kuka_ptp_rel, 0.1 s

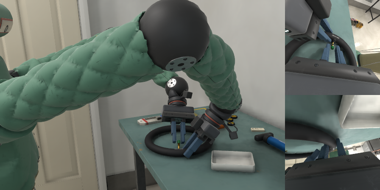R joints -60 142 45 103 145 -83 52, 656 -203 17, -63 14 -77, -22 -98 0, 24. L joints 110 24 -117 107 146 -37 128, 651 -148 39, -27 -65 -71, -96 24 15, 18. Torso joints 462. Camera 297 -999 426, 26 94 -24, 96 -28 -6

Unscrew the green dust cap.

R: GRIP(0.1)
L: PTP_REL {A1 -2.04, A2 0.70, A3 2.51, A4 -0.15, A5 -3.65, A6 -1.52, A7 -7.89}
